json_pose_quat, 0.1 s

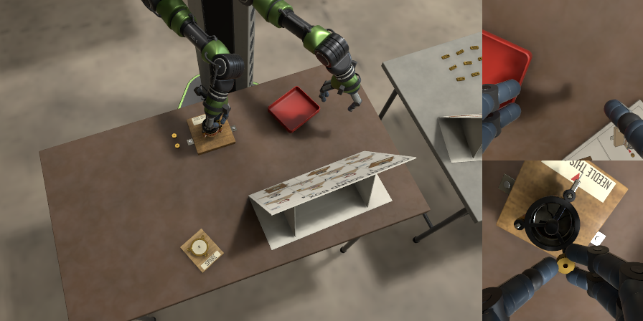R 415 149 121, -1 0 -100, -95 31 0, 6, tips 0 -12 145, 12 11 147, -12 10 146. L 246 517 139, 0 0 -100, 25 97 0, 75, tips 0 47 145, 12 -45 147, -12 -45 147. Base. Camera 1039 414 1341, -38 -12 -92, -27 96 -1
{"right": {"position": [0.415, 0.149, 0.121], "rotation": [0.003, 0.585, -0.811, 0.000], "gripper": 0.006, "thumb": [0.000, -0.012, 0.145], "index": [0.012, 0.011, 0.147], "middle": [-0.012, 0.010, 0.146]}, "left": {"position": [0.246, 0.517, 0.139], "rotation": [0.001, 0.125, 0.992, -0.001], "gripper": 0.075, "thumb": [0.000, 0.047, 0.145], "index": [0.012, -0.045, 0.147], "middle": [-0.012, -0.045, 0.147]}, "base": [0.000, 0.000, 0.000]}

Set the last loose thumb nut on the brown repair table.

{"right": {"position": [0.430, 0.132, 0.121], "rotation": [-0.001, 0.573, -0.820, 0.001], "gripper": 0.000, "thumb": [0.000, -0.008, 0.144], "index": [0.012, 0.006, 0.145], "middle": [-0.012, 0.006, 0.144]}}
